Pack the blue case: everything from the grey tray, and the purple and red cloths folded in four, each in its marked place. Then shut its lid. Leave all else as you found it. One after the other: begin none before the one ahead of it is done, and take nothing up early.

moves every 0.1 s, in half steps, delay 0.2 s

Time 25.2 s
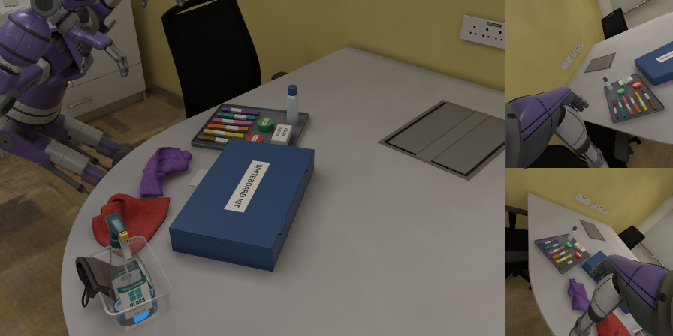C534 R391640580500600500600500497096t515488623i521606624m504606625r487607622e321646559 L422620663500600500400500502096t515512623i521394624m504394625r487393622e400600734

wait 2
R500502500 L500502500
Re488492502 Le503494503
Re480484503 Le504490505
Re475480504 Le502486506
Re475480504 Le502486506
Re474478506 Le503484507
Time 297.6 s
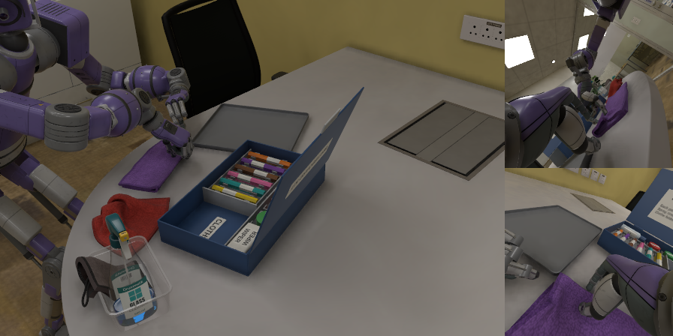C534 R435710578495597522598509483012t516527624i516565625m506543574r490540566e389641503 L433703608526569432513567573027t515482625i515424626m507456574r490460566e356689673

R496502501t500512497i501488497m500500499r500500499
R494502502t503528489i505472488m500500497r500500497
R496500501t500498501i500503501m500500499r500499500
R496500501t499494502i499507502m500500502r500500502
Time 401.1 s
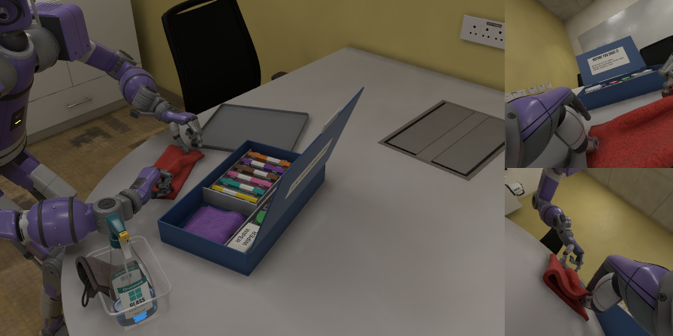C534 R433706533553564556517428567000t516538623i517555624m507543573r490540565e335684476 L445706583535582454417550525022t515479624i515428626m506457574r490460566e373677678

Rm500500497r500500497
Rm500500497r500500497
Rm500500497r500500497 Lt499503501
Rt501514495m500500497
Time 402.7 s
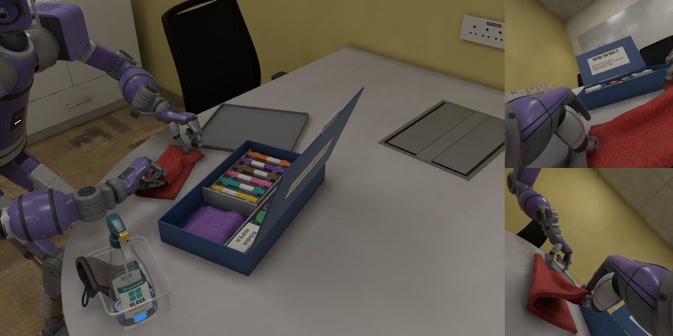C534 R430698533563562546529426560000t516538624i518553625m507545563r490543556e325681472 L445706583535582454417550525022t515479625i515428626m506457574r490460566e373677678

hold
hold
hold
R497494500502500499500
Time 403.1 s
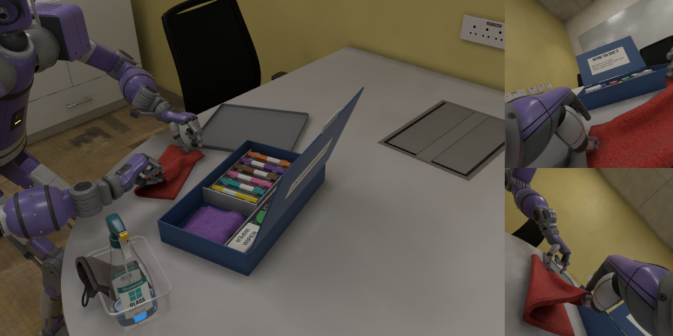C534 R429696533565562544530426560000t516538624i518553625m507545563r490543556e324680470 L445706583535582454417550525022t515479625i515428626m506457574r490460566e373677678

R494486499504500499500 Lt500503500
R489480499506498498500
R487476500507496497500
R485476504507496497500 Lt499503500
R487478506505496496500
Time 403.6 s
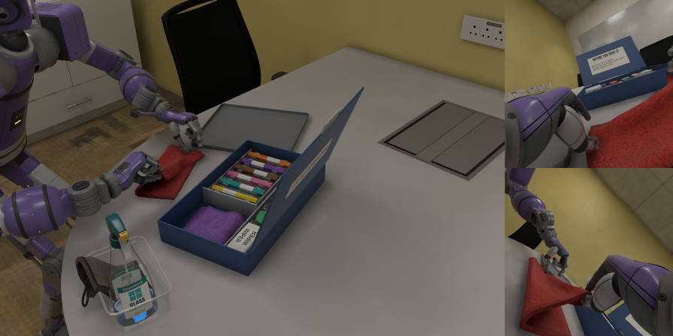C534 R428694533565560546530424558000t516538624i518553625m507545563r490543556e323680470 L445706583535582454417550525022t515479624i515428626m506457574r490460566e373677678

R488484504503494497500
R493490501
R497496500
R498500501500498500500
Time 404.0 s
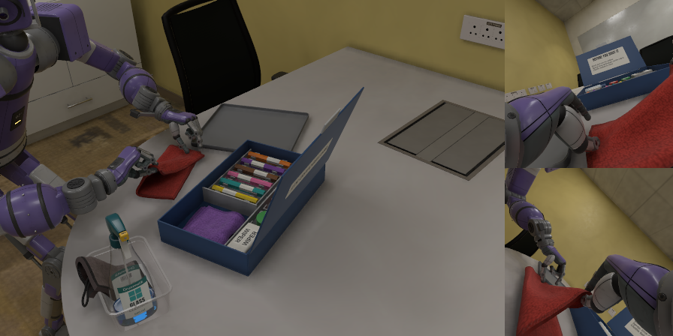C534 R425689534565557551526421556000t516538624i518553625m507545563r490543556e321680470 L445706583535582454417550525022t515479624i515428626m506457574r490460566e373677678

R500500500
hold
hold
hold
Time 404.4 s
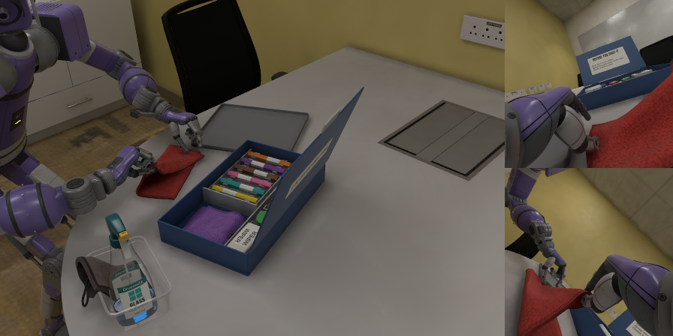C534 R425689534564557552525421556000t516538624i518553625m507545563r490543556e321680470 L445706583535582454417550525022t515479624i515428626m506457574r490460566e373677678

hold
R503504500
R506508498
R509512495
R512518493
R517524489 Lt498503501
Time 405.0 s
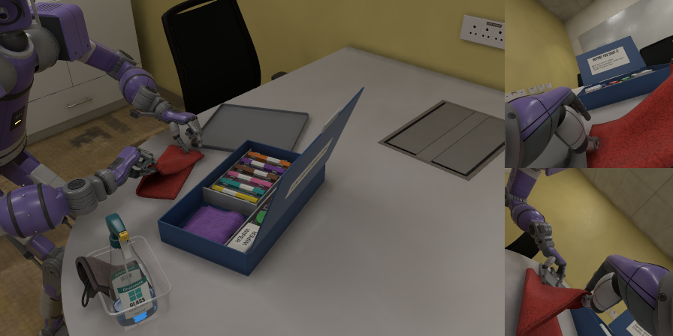C534 R425690534564557552525421556000t516538624i518553625m507545563r490543556e321680470 L445706583535582454417550525022t515479624i515428626m506457574r490460566e373677678

R518528488
R518530488
R517532489
R514534489498498501500
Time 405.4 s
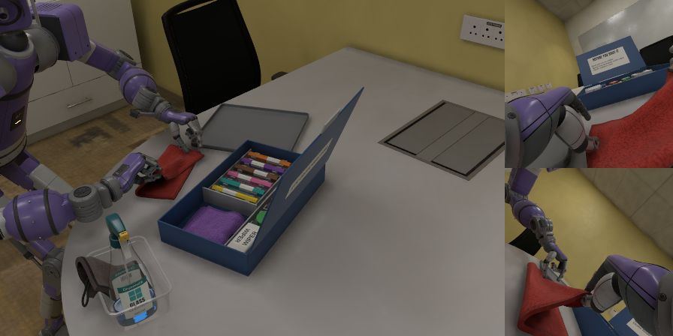C534 R428694532564557552525421556000t516538624i518553625m507545563r490543556e323683473 L445706583535582454417550525022t515479625i515428626m506457574r490460566e373677678

R511534491497498503500
R509532492494496502500
R506528495494496502500
R503524497 Lt499504500
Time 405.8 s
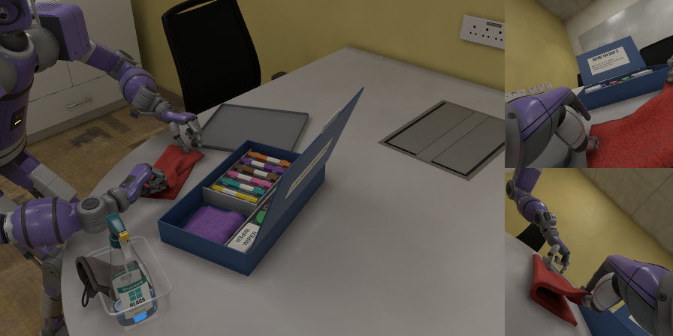C534 R431701530563558552525422557000t516538624i518553625m507545563r490543556e326686476 L445706583535582454417550525022t515479625i515428626m506457574r490460566e373677678

R500518500
R498510501
hold
Lt498503500
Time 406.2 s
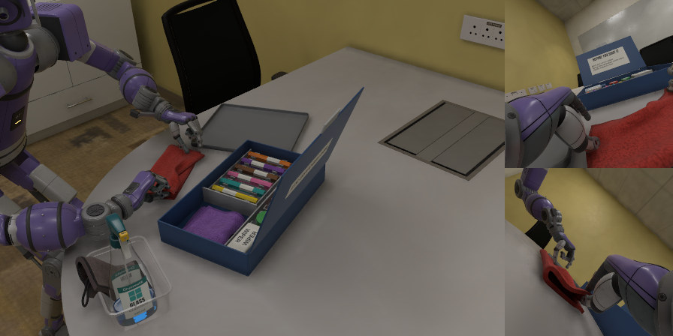C534 R432706529562560552524423559000t516538624i518553625m507545563r490543556e328686477 L445706583535582454417550525022t515479625i515428626m506457574r490460566e373677678

hold
L502502499501502502500
L503504497503504507500
L506504498504508515500t500501500i500501500
L507506497509514524500
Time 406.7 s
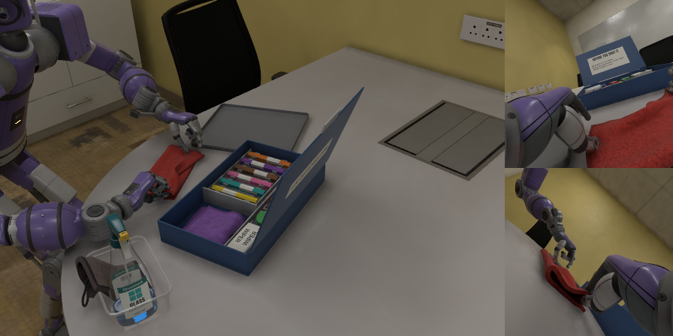C534 R432707529561560552524423559000t516538624i518553625m507545563r490543556e327687477 L445706583534582454417549526022t515479624i515428626m506457574r490460566e374677678

L509508495513518528500t500501500
L509508495514518530500t500496500i500505499
L509508495514518530500t500499500i500501500
L508508494515516532500t500497500i500505499
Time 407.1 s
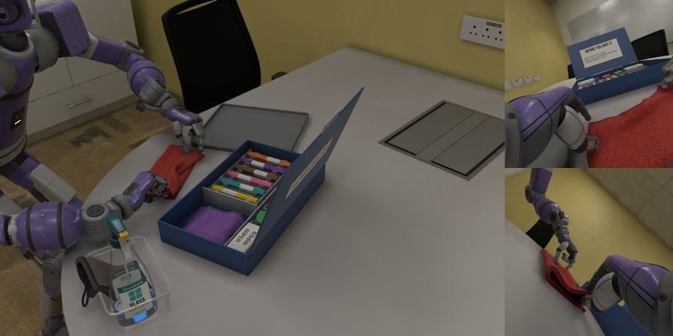C534 R432707529561560552525423559000t516538624i518553625m507545563r490543556e327687477 L446707582517588457413535536020t515478624i515428626m506457574r490460566e383668679

L508508494515514532500t499502500i500499500
L503508495514512527500i499499500
L503506495513508523500t498503501
L502504496511504517500
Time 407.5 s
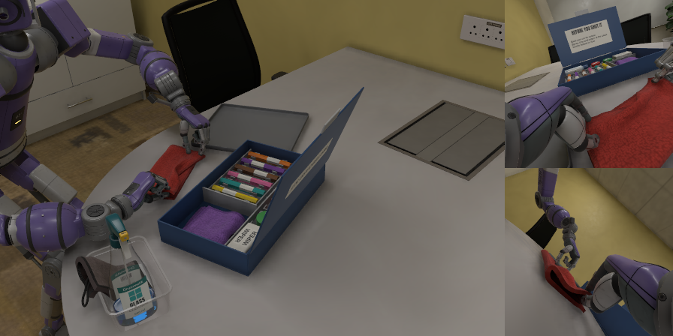C534 R432707529561560552525423559000t516538624i518553625m507545563r490543556e327687477 L446709581493594466413511548016t516475624i516432625m506457574r490460566e393662676

L502504499507500512500t497504501
L502504499503500507500
hold
hold
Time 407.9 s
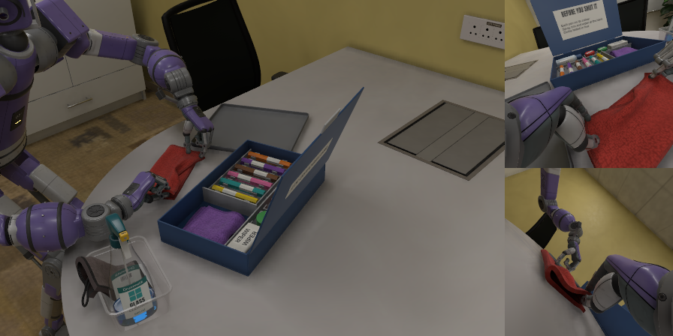C534 R432707529561560552525423559000t516538624i518553625m507545563r490543556e327687477 L446709581479594473414495552017t516476624i515430625m506457574r490460566e398662672

Lt498503500
hold
L500504503501498502500
L500504503503494503500
L503504503503486503500i500499501
L501504504503478503500
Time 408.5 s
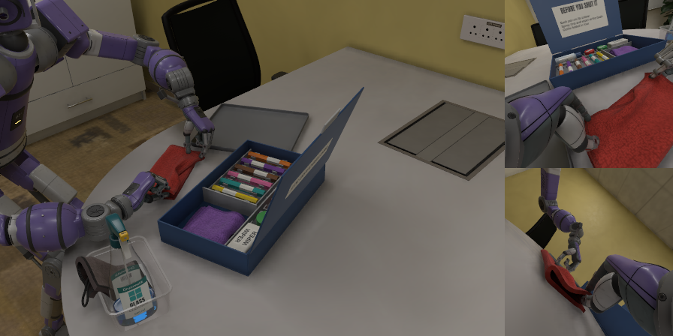C534 R432707529561560552525423559000t516538624i518553625m507545563r490543556e327687477 L446709581477594474415493551018t515477624i515430625m506457574r490460566e399662671

L501504507501474502500
L501504507500472500500i499497500
L501504507500470500500
L501504507500470500500e496504501
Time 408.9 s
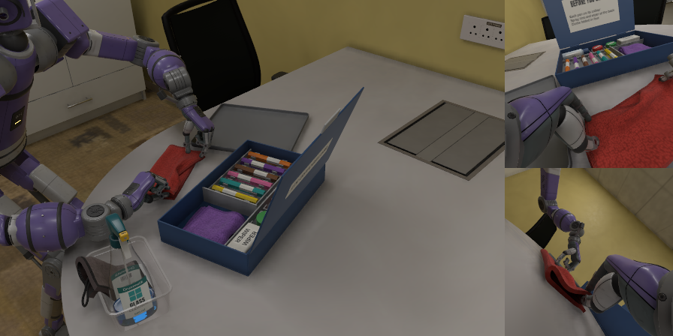C534 R432707529561560552524423559000t516538624i518553625m507545563r490543556e327687477 L447709581478594472409491540019t514477624i516431626m506457574r490460566e398663671

L501504507500470500500
L499504508502470499500
L498504507500474500500t500501501i499497501
L499504506500478500500
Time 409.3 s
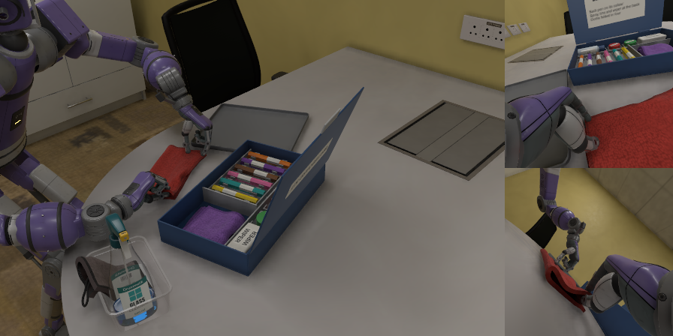C534 R432707529561560552524423559000t516538624i518553625m507545563r490543556e327687477 L447709583484594469403491520019t514478624i516431625m506457574r490460566e397663671

Li498496500
L500504500500494500500t500501500
hold
Lt501501500
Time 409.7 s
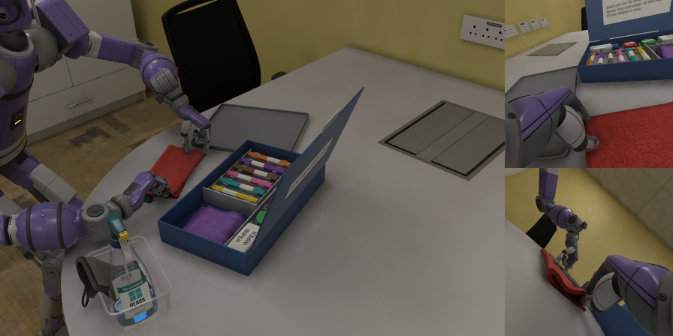C534 R432707529561560552525423559000t516538624i518553625m507545563r490543556e327687477 L447709583489594467401491506019t514478625i515431626m506457574r490460566e397665671

hold
Rt500511496i500490496m500500502r500499502 Lt501500500i499496501
R500498500t499503499i499499499m500499507r500497506
R500496503t499494501i498508501r500498506
R501494504t500496501i499506501r500499506
R500496500t500489501i499512501m499500502r500500506
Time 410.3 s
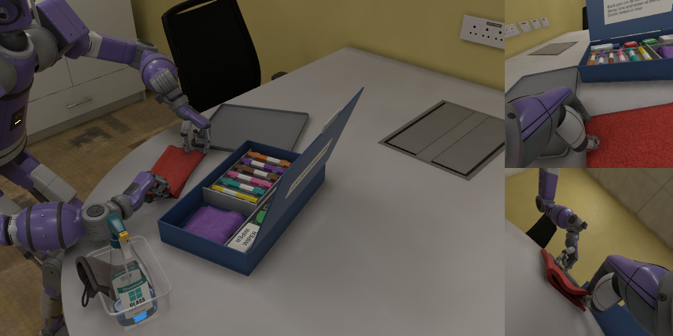C534 R432706529561560552524423559000t515538624i516554625m507544565r490542558e327686477 L447709583489594467401490505019t515477625i515430625m506457574r490460566e397665670

R499496493t500497500i499503500m499500502 Lt500500499
R497494487t500494500i499506500m500500502
R495494481t500499500i500500499m500500502
R492496478t500494500i500506500m500500502
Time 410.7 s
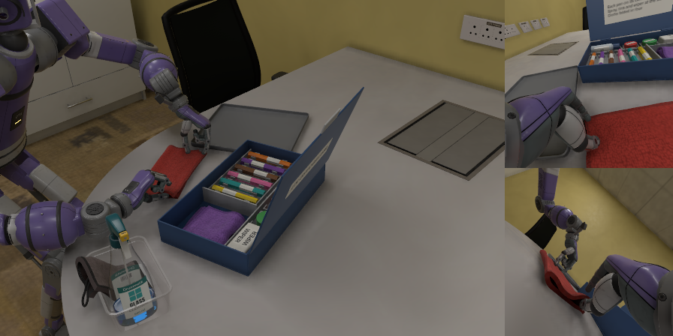C534 R432705529561560552524423559009t515530625i515564626m506544571r490541566e327686477 L447709583489594467401490505019t515477625i515430625m506457574r490460566e397665670

R492496478t500494500i500506500m500500502
R496498485
Rm500500501 Lt500500501
R502500499
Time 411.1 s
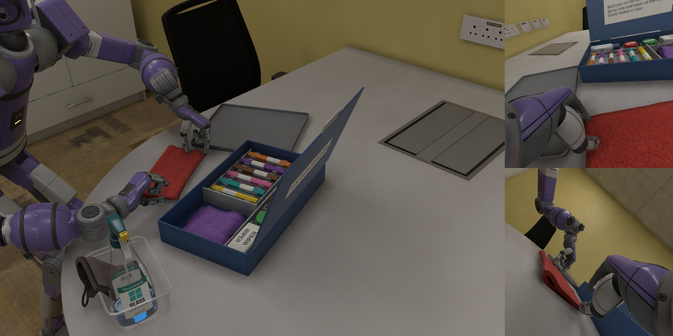C534 R430704525561560552524423559016t515525625i515568625m506544573r490541566e325685475 L447709583489594467401491505019t515477624i515430625m506457574r490460566e397665670

hold
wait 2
R496500501500498500500t500499500i500501500 L501492502
R493500501t500498500i500502500 L499478498
R488498502 L488464489500502497500i500497500
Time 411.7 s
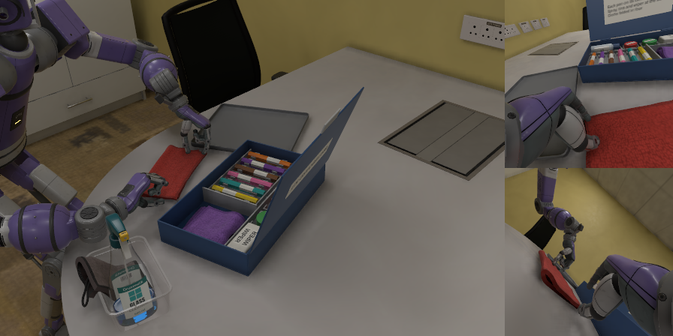C534 R430704524561560552525423559019t515523625i515571625m506544574r490541566e325684475 L447709583489594467401491505019t515477625i515430625m506457574r490460566e397665670

R484498503502498499500t500498500i500502500 L476460476499506496500i501502500
R481496502 L464472465498508494500
R478498502502496499500t501498500i500502500 L456486458498508494500
R477498503e480504501 L452494456499508496500e510516477
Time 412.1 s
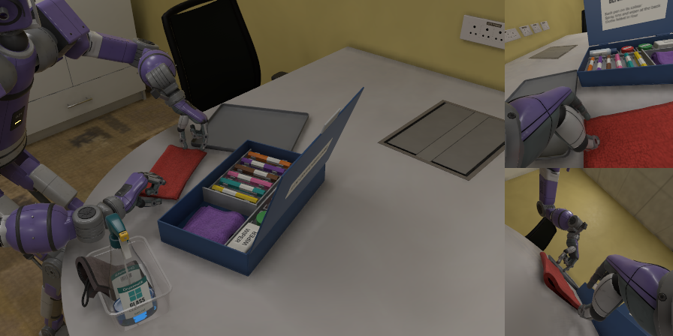C534 R428704525561559553524423559022t515521624i515573625m506544574r490541566e324684474 L445703581490594467401492507020t515477625i515426626m506457574r490460566e398665670

R474500506503496500500t500498500i500502500 L452496456499508496500
R472502507 L454494455498508494500
R474500506502496499500t500498500 L452496453498510494500
R473502508502496499500 L452496453499510496500
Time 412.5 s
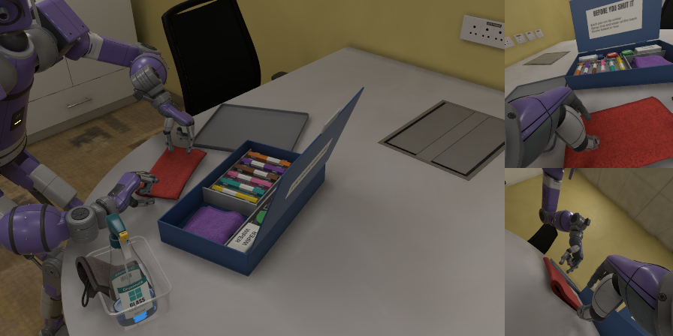C534 R423703525560558555522422559025t515519624i515575626m506544574r490541566e320684474 L435701572492594467401496513020t515477625i515428626m506457574r490460566e400668665

R475504510502496499500t500499500 L452496456501510494500
R479504509502496499500 L455496457499508493500
R484504505 L454502455498508494500e506524459
L458516457498506494500
